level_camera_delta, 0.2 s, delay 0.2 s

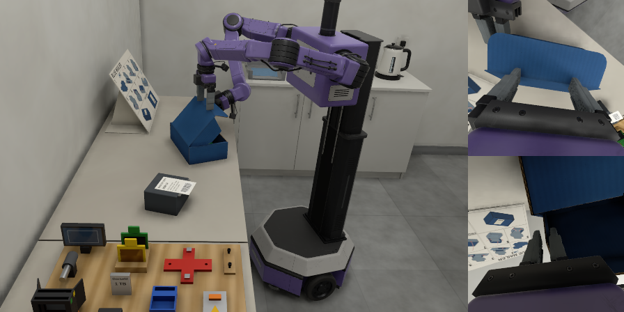R -111 676 1651, -86 32 -40, 42 -2 -91, 18. L -82 592 1539, 0 100 0, 42 0 -91, 94. Base. Camera 793, 3 47 88, 100 -6 0

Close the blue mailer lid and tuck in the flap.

R518484530498496471500 L500504500500500500501 B500500500
